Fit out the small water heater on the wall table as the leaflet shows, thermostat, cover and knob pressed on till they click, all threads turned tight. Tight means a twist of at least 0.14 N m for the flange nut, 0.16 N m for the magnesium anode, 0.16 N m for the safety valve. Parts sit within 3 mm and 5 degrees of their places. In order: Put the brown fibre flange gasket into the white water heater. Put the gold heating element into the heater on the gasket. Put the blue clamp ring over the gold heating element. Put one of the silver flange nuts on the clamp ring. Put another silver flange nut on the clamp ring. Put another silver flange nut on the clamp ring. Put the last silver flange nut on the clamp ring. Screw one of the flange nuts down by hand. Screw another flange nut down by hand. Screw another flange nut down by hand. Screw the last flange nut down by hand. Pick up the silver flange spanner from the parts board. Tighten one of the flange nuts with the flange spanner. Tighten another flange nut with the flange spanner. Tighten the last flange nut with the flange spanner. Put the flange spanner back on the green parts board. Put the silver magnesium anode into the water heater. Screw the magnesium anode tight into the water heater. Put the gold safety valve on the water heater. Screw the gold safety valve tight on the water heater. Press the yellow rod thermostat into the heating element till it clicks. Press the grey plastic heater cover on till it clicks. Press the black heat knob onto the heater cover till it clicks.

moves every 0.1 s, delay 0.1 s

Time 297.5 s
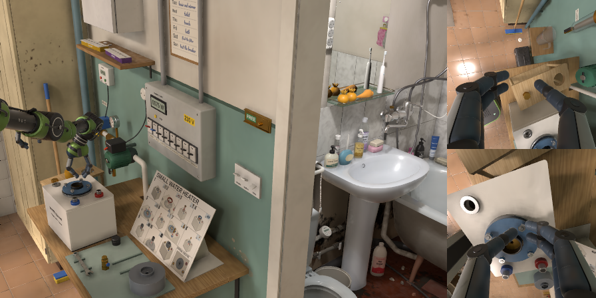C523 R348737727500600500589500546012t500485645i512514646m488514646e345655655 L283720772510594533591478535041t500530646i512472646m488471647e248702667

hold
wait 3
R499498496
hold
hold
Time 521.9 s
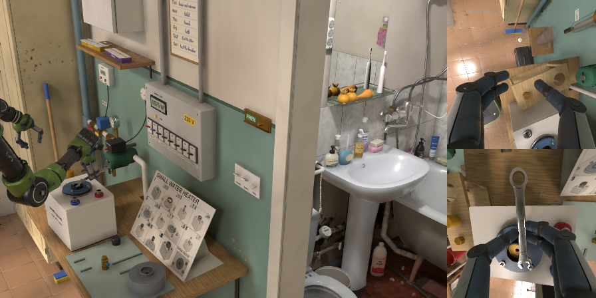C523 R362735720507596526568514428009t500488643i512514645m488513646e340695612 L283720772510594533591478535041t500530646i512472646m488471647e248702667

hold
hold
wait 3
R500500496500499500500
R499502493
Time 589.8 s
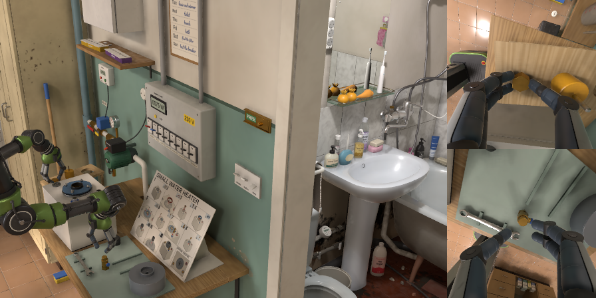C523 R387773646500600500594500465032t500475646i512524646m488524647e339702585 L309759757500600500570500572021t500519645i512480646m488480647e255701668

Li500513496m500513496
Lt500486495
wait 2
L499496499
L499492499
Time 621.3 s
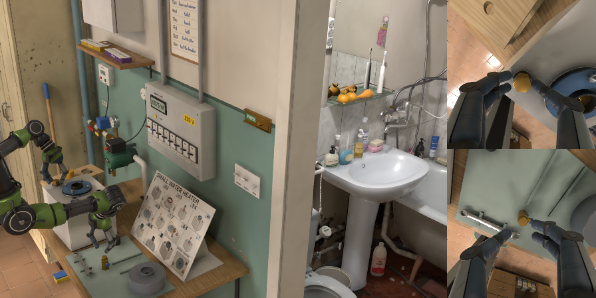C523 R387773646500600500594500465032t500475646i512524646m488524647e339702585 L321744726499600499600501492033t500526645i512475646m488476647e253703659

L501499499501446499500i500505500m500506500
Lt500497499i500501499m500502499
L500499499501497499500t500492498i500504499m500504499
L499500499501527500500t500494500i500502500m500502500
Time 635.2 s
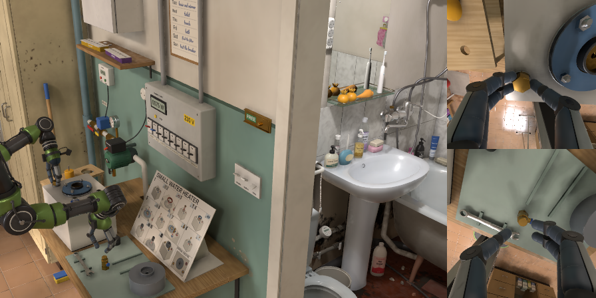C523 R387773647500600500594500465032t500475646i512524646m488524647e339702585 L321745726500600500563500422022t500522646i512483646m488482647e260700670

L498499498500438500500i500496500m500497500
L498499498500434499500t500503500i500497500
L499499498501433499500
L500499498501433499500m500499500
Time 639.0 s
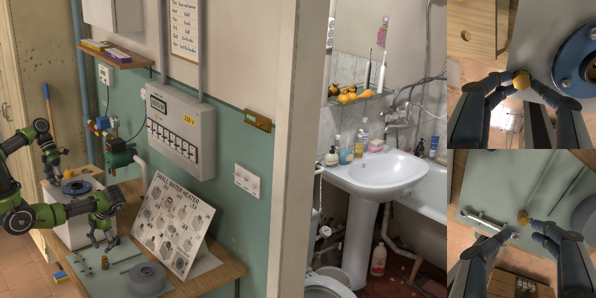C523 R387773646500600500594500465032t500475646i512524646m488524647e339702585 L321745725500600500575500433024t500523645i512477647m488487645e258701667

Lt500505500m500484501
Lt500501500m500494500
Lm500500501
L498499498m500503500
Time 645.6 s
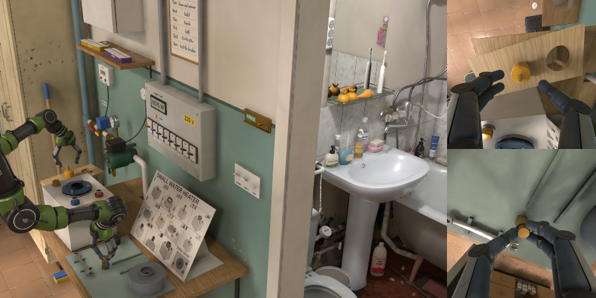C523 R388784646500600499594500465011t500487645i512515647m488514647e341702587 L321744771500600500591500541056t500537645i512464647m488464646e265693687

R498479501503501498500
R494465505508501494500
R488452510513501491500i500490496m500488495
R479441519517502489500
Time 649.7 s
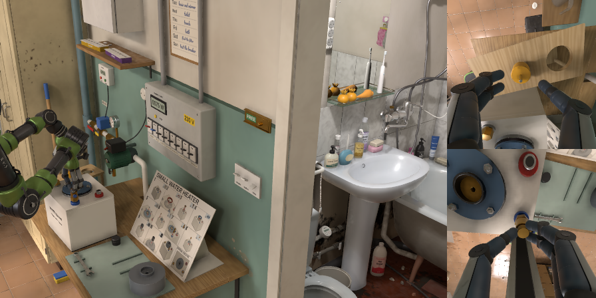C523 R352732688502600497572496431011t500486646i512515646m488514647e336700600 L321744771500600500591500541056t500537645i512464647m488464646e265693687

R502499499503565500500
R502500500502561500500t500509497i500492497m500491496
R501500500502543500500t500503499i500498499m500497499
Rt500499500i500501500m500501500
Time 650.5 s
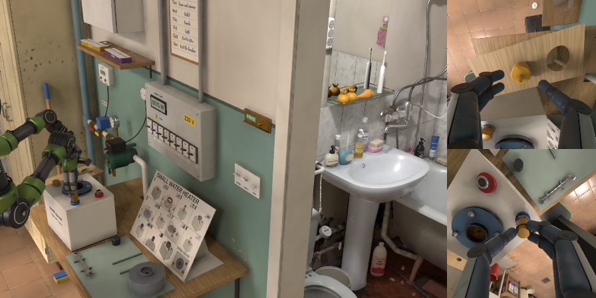C523 R353732688500600500503500400017t500483646i512517646m488517647e331702591 L321744771500600500591500541056t500537645i512464647m488464646e265693687

R499499498500438500500t500498500i500501500
R499499499501430500500t500506500i500497501m500494500
R499499499501428501500
R499498499501430501500i500496500
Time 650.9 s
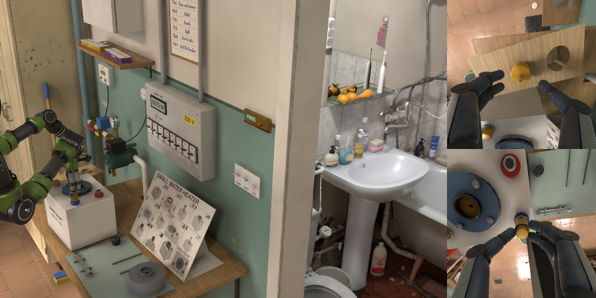C523 R352732687501600499563499422017t500483646i512518647m488517647e334701595 L321744771500600500591500541056t500537645i512464647m488464646e265693687

R499498499500450501500t500500499i500494500m500498499
R500498499500477501500t500504499i500498500m500497499
R501499499500514501500t500509497i500496499m500493498
R501499500500544500500t500513495i500493497m500489496
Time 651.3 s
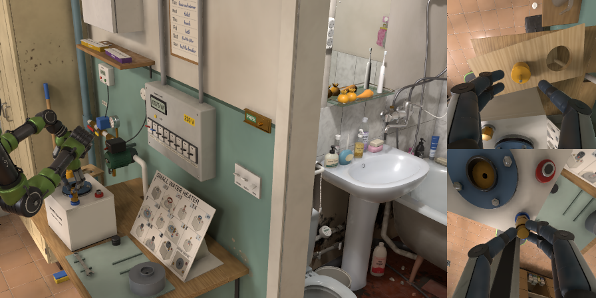C523 R352732687501600500593499462013t500485646i512515647m488515647e338699602 L321744771500600500591500541056t500537645i512464647m488464646e265693687

R501499500500563500500t500515493i500491496m500487495
R501499499500571500500t500513495i500494497m500489496
R501499499501574500500t500514494i500492496m500488495
R501499499502571500500t500511496i500493497m500490496
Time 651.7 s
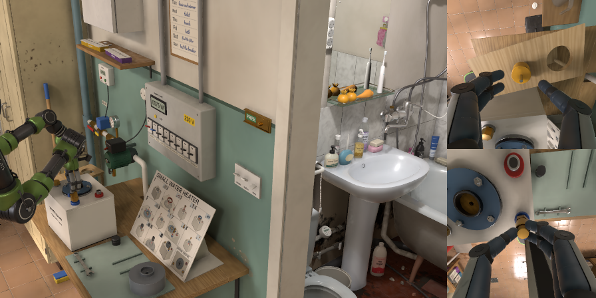C523 R352732688501600498550498414011t500486646i512514647m488514647e334701596 L321744771500600500591500541056t500537645i512464647m488464646e265693687

R500499499502551499500t500504499i500498500m500497499
R500499499502527499500t500499500i500501500m500501500
R500499499502508499500t500498500i500502500m500502500
R499499499501495500500t500496500i500504500m500503500
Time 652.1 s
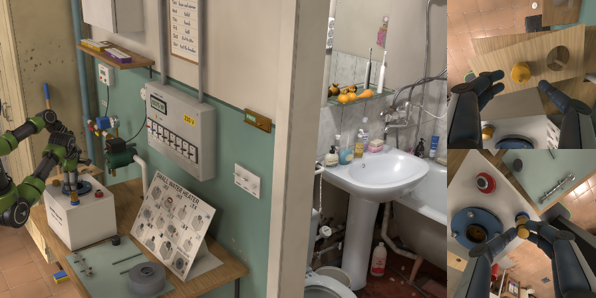C523 R353732688500600499500499400013t500485646i512515647m488516648e331702591 L321744771500600500591500541056t500537645i512464647m488464646e265693687

R499499498500475500500t500496500i500505500m500504500
R499499498500454500500m500504500
R499499498500438500500i500501500m500502500
R500499499500430501500t500506499i500495500m500493499
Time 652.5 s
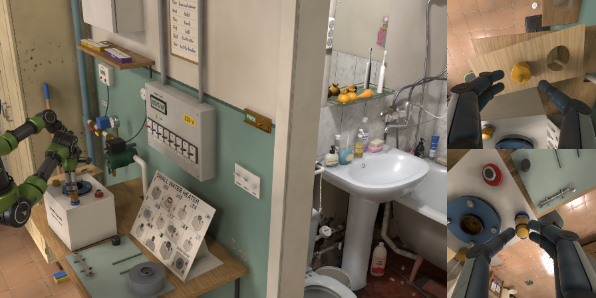C523 R352732688501600499529499404022t500481646i512520647m488520648e332702591 L321744771500600500591500541056t500537645i512464647m488464646e265693687

R499499499500428501500
R499499499501431501500t500506499i500495500m500493499
R499499499501451501500t500500499i500495500m500499500
R500499499500477501500t500505498i500497499m500496499
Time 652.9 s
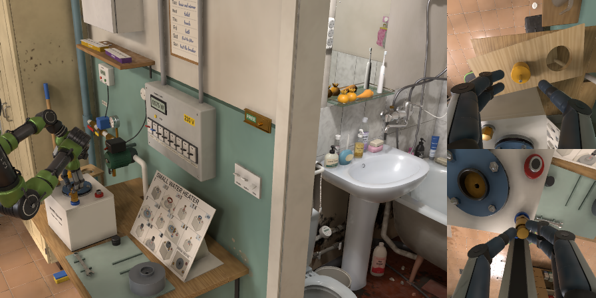C523 R352732687501600500587499451013t500485646i512515647m488514647e336700600 L321744771500600500591500541056t500537645i512464647m488464646e265693687

R500499499500513501500t500510496i500494497m500492497
R501499499500543500500t500514495i500491496m500489496
R501499499500563500500t500511496i500494497m500490496
R501499499500572500500t500509497i500495498m500492497
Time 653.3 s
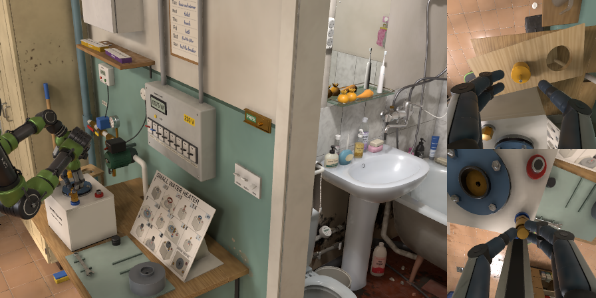C523 R352732688501600499580499440011t500486645i512514646m488514647e337700600 L321744771500600500591500541056t500537645i512464647m488464646e265693687

R501499499501574500500t500510496i500494498m500491496
R501499499502571500500t500508497i500495498m500493497
R500499499502550500500t500503499i500498499m500498499
R500499499502527499500t500499500i500501500m500501500
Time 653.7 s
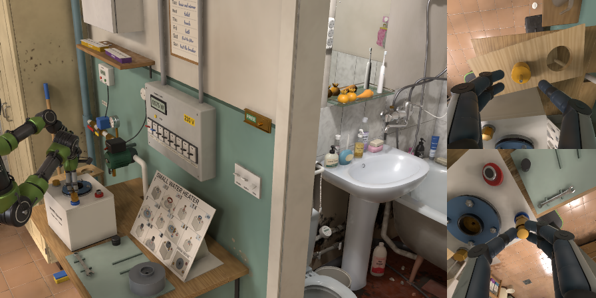C523 R353732688500600498514498401012t500485645i512514646m488514647e332702592 L321744771500600500591500541056t500537645i512464647m488464646e265693687

R499499499501508499500t500498500i500502500m500502500
R499499499501500499500t500496500i500504500m500503500
Rm500503500
hold
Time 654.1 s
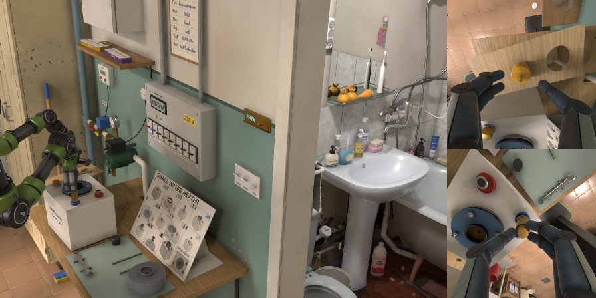C523 R352732688500600500501500400017t500483645i512517646m488517647e331702590 L321744771500600500591500541056t500537645i512464647m488464646e265693687

hold
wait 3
R500499498500477501500
R499499498500454501500
R499498499500436501500
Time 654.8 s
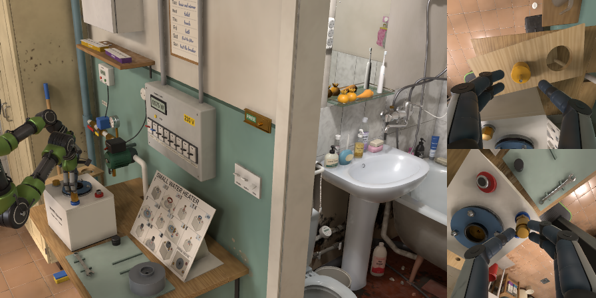C523 R352732688500600500506500400020t500481645i512518646m488519647e331702590 L321744771500600500591500541056t500537645i512464647m488464646e265693687

R500498499501430501500t500504500i500496500m500494499
R500498499501427501500t500505500i500495500
R499499499501430501500m500494499
R499498499501450501500t500499500i500495500m500496500
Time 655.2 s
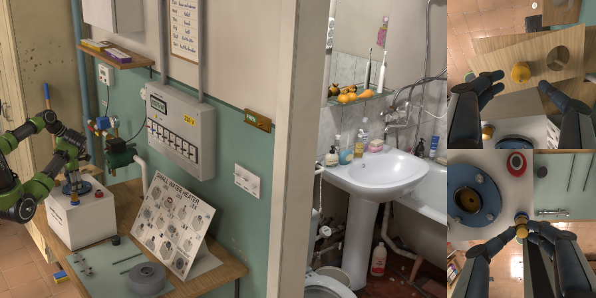C523 R352732687501600499571499429015t500483646i512516647m488515647e335701597 L321744771500600500591500541056t500537645i512464647m488464646e265693687

R499499499500478501500t500505498i500498499m500497499
R500499499500514501500t500509496i500494497m500493497
R500499499500544500500t500513495i500492496m500491496
R500499499500563500500t500510496i500493497m500492496
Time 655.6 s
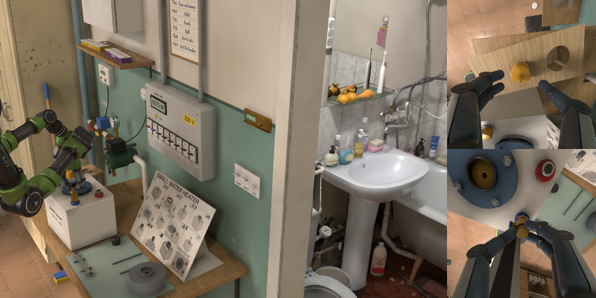C523 R352732687500600500591500459012t500485645i512514646m488514647e338699602 L321744771500600500591500541056t500537645i512464647m488464646e265693687

R500499499500571500500t500508497i500495498m500493497
R501499499501574500500t500509497i500494498m500492497
R501499499501571500500t500507498i500495498m500494498
R500498499502551500500t500502499i500498499m500498499
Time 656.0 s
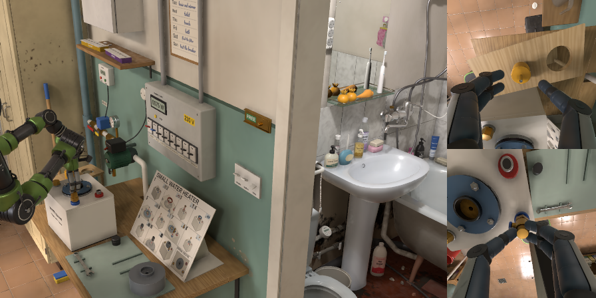C523 R352732688500600498542499409012t500485645i512514646m488514646e333702594 L321744771500600500591500541056t500537645i512464647m488464646e265693687

R500498499502527500500t500499500i500501500m500501500
R500498499501509499500t500498500i500502500m500502500
R500499499501496499500t500497500i500503500m500503500
R499499499500475500500
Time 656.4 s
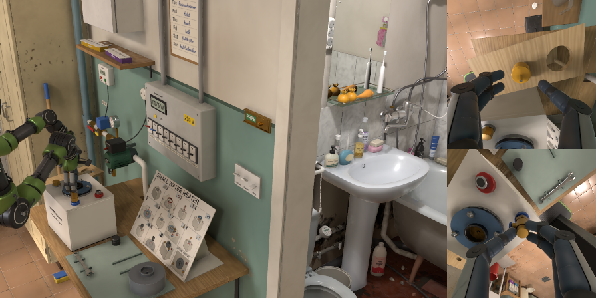C523 R353732688499600500500500400014t500483645i512515646m488515647e331702590 L321744771500600500591500541056t500537645i512464647m488464646e265693687

R499500499500454500500t500499500
R499499499500438500500i500501500m500502500
R499499499501431500500t500503500i500496500m500496500
R499499499501428501500t500504500m500495500
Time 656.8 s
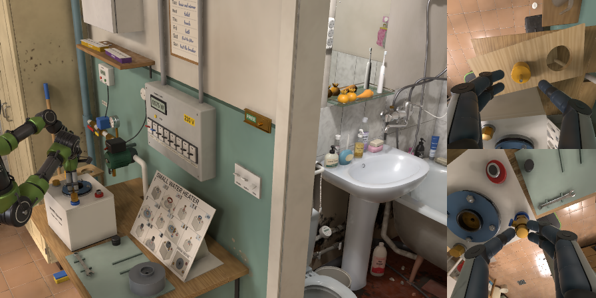C523 R352732687500600499538499408019t500482645i512517646m488517647e333702593 L321744771500600500591500541056t500537645i512464647m488464646e265693687

R499499499501431502500i500496500
R499498499501450502500t500501500i500499500m500499500
R500498499500477501500t500505498i500497499m500497499
R500499499500514500500t500509496i500493497m500493497
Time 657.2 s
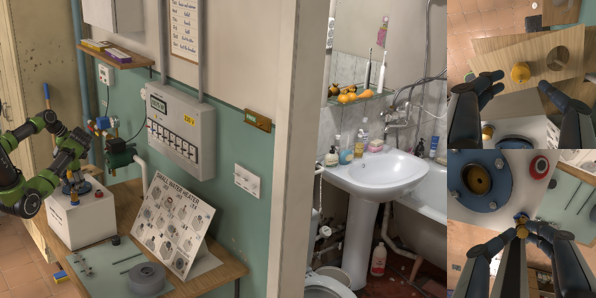C523 R352732687500600500591500458014t500484645i512515647m488514647e337699602 L321744771500600500591500541056t500537645i512464647m488464646e265693687

R501499499500544500500t500511495i500491496m500490496
R500499499500563500500
R500499499500571500500t500511496i500491497m500489496
R501499499501574500500
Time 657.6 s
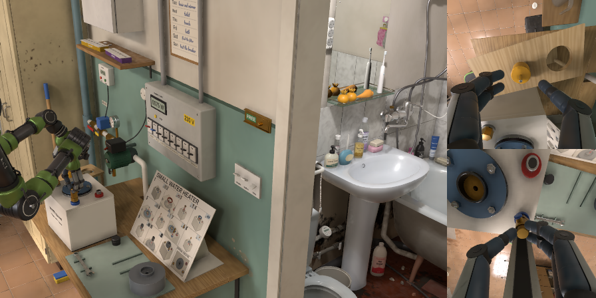C523 R352732688500600499574499433012t500485644i512514646m488514647e336700598 L321744771500600500591500541056t500537645i512464647m488464646e265693687

R501499499501571500500t500508497i500493498m500492497
R500499499502550500500t500503499i500498499m500498499
Rt500499500i500501500m500501500
R499499499502508500500t500498500i500503500m500502500
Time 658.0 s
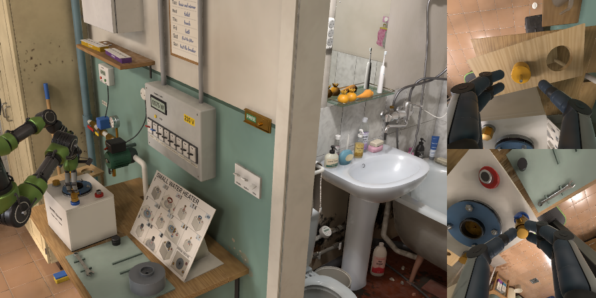C523 R353732688499600499508499400012t500485645i512514646m488514647e332702591 L321744771500600500591500541056t500537645i512464647m488464646e265693687

R499499499501496499500t500497500m500503500
R499499498500475499500t500498500
R499499498500454500500t500499500
R499499499500438500500i500501500m500502500
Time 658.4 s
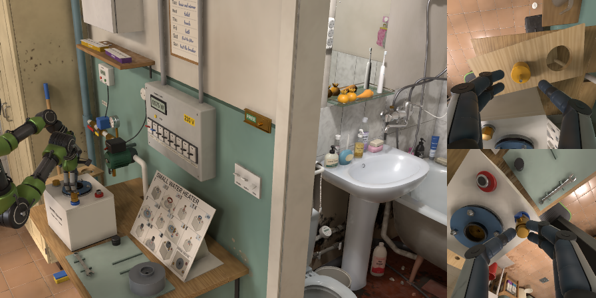C523 R352732688500600500507500400017t500482645i512516646m488517647e331702590 L321744771500600500591500541056t500537645i512464647m488464646e265693687

R500499499501430501500t500503501i500496500m500495500
R500499499501428501500i500495500
R499499499501431501500t500504501m500494500
R499498499501451501500t500502499i500499499m500498499
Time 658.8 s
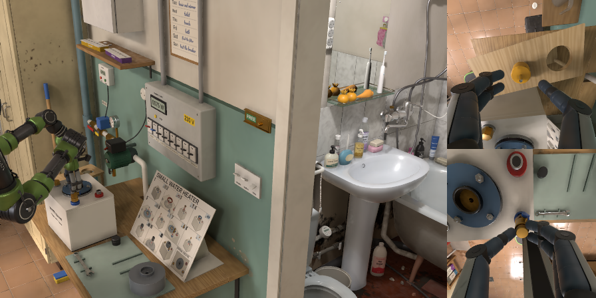C523 R352732687501600499571499430015t500483646i512514647m488515647e335701597 L321744771500600500591500541056t500537645i512464647m488464646e265693687

R499498499500477501500t500507497i500496498m500496498
R500499499500514501500t500511494i500492496m500492496
R501499499500543500500t500511495i500491496m500491496
R501499499500563500500t500510496i500491497
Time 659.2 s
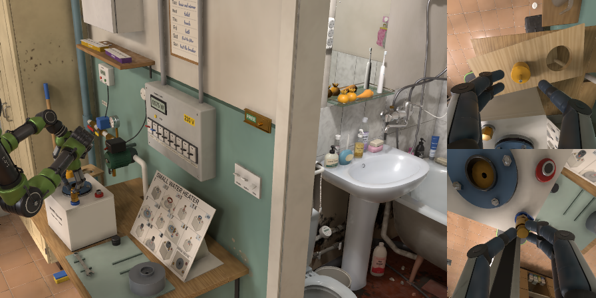C523 R352732687500600500591500459012t500485645i512514646m488514647e338699602 L321744771500600500591500541056t500537645i512464647m488464646e265693687

R501499499500571500500
R501498499501574500500t500511496i500491497m500490496
R501498499501571500500t500509497i500493498m500492498
R500498499502551500500t500503499i500498499m500498499
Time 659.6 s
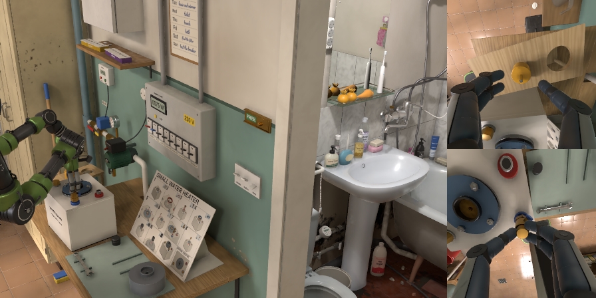C523 R352733687500600498542498409012t500485645i512513646m488513646e333702594 L321744771500600500591500541056t500537645i512464647m488464646e265693687

R500498499502527500500t500499500i500501500m500501500
R500499499501508499500t500498500i500502500m500503500
R500499499501499499500t500497500i500503500m500503500
hold
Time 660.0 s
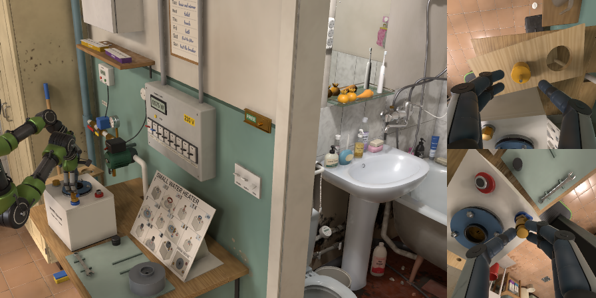C523 R353732688499600500500500400015t500483645i512514646m488515647e331702590 L321744771500600500591500541056t500537645i512464647m488464646e265693687

Rt500499500
Ri500502500m500502500
hold
Rt500499500
Ri500501500
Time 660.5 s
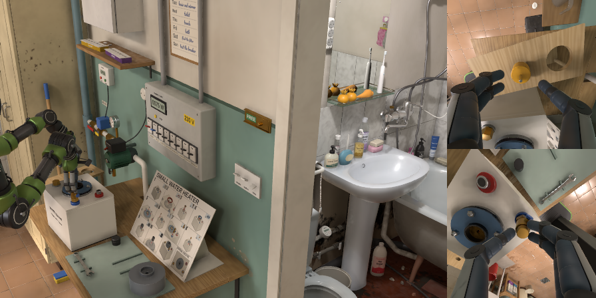C523 R353732688500600500502500400020t500481645i512518646m488518647e331702590 L321744771500600500591500541056t500537645i512464647m488464646e265693687

hold
R499499499500496500500
R499499499499478500500
R499499499499456500500
R499499499500439500500
R499499499501430501500t500503500i500496500m500495500
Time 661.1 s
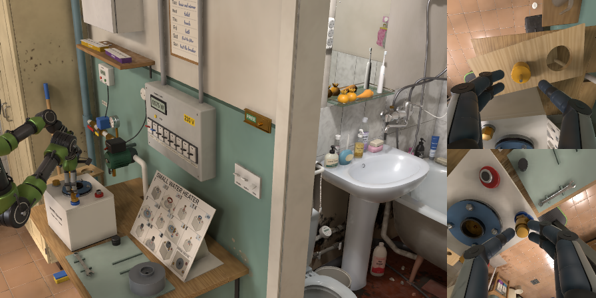C523 R352732687500600499521499402021t500480645i512518646m488518647e332702591 L321744771500600500591500541056t500537645i512464647m488464646e265693687

R499499499501428501500t500504500i500495500
R499498499501431502500t500504500m500494500
R499498499501451502500t500504500i500495500m500495500
R499498499500477501500t500502499i500498499m500498499
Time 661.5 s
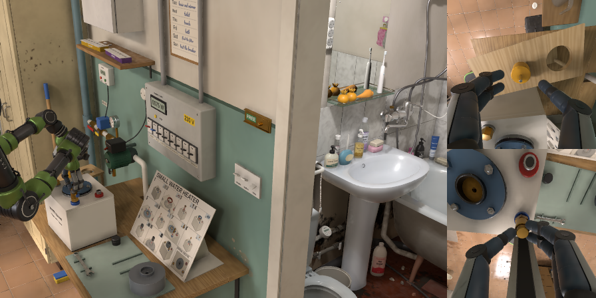C523 R352733687501600500583499444014t500483645i512515647m488514647e336700600 L321744771500600500591500541056t500537645i512464647m488464646e265693687

R500499499500514500500t500506497i500495497m500494497
R500499499499543500500t500510495i500491496m500490495
R500499499500563500500t500511495i500491496m500489495
R500499499500571500500t500507498i500494498m500493497
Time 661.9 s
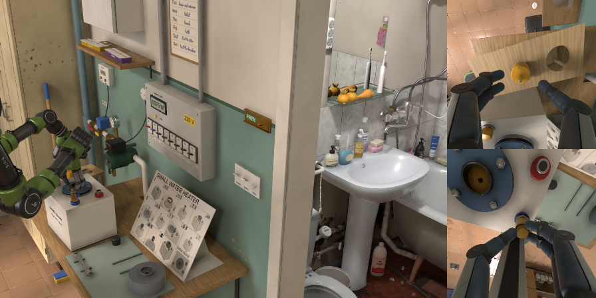C523 R352733687500600499585499447012t500485644i512514646m488514647e337700600 L322744771500600500591500541056t500537645i512464647m488464646e265693687

R500499499501574500500i500493498m500492497
R500498499502571500500t500506498i500494498m500493497
R500498499502551500500t500502499i500498499m500498499
R500498500502527499500t500500499i500501500m500501500
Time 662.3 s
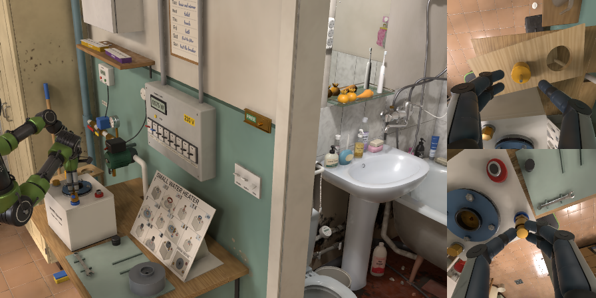C523 R352733687500600498523498403012t500485645i512513646m488513647e332702592 L321744771500600500591500541056t500537645i512464647m488464646e265693687

R500499500501508499500t500498500i500503500m500503500
R499499499501496499500
R499499498500476500500
R499499498500455500500t500500499
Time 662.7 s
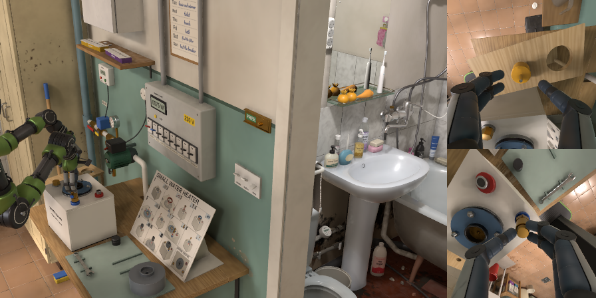C523 R352732688500600500502500400016t500483645i512516646m488516647e331702590 L321744771500600500591500541056t500537645i512464647m488464646e265693687

R499499499500438500500t500501500
R499499499501430501500t500502501i500497500m500496500
R499499499501427501500t500497501i500496500m500495500
R499499499501431502500m500495500
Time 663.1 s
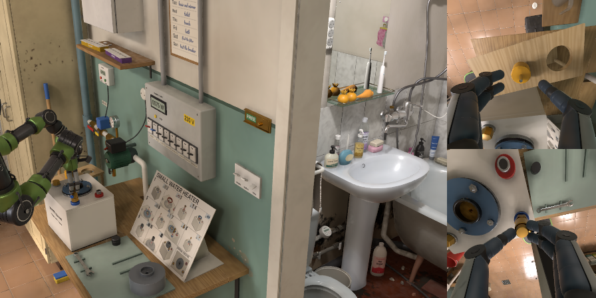C523 R352732687501600499555499417016t500483645i512516646m488516647e334701595 L321744771500600500591500541056t500537645i512464647m488464646e265693687

R500498499501451502500t500502499i500499499m500499499
R499498499500478501500t500508498i500496498m500496498
R500499500500514500500t500513496i500492497m500492497
R500500500499543500500t500512496i500491497m500490496
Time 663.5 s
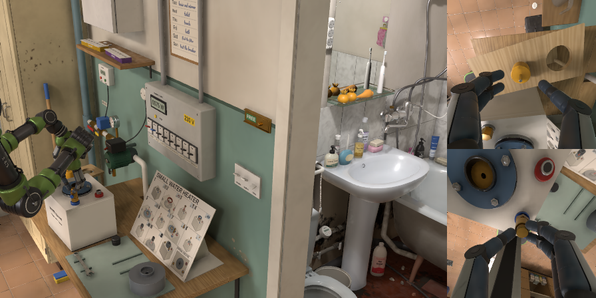C523 R352732687500600500593500462014t500484645i512515646m488514647e338699602 L322744771500600500591500541056t500537645i512464647m488464646e265693687

R500499500500563500500t500506498i500494498m500493497
R501499499500571500500
R501499499501574500500t500507497m500492496
R501499499501571500500t500506498m500494498
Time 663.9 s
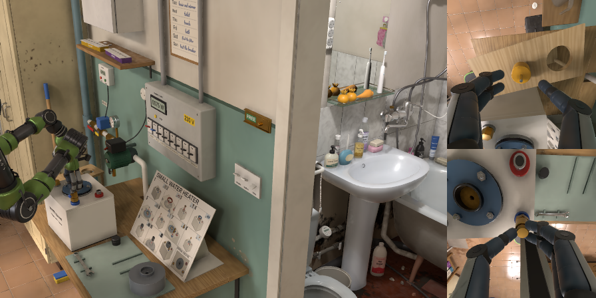C523 R352732687500600498559499419012t500485644i512514646m488514647e334701596 L321744771500600500591500541056t500537645i512464647m488464646e265693687

R500499500502550499500t500502499i500499499m500498499
R500499499502526499500t500499500i500501500m500501500
R500499499501508499500t500498500i500502500m500503500
R500499499501496500500t500498500i500503500
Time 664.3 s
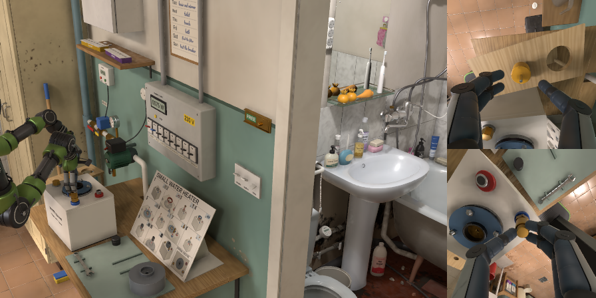C523 R352732688499600499501499400013t500484644i512515646m488514646e331702590 L321744771500600500591500541056t500537645i512464647m488464646e265693687

R500499499500475500500i500502500
R499500498500454500500
R499499498500438500500i500501500m500502500
R499499499501430500500t500502501i500497500m500496500
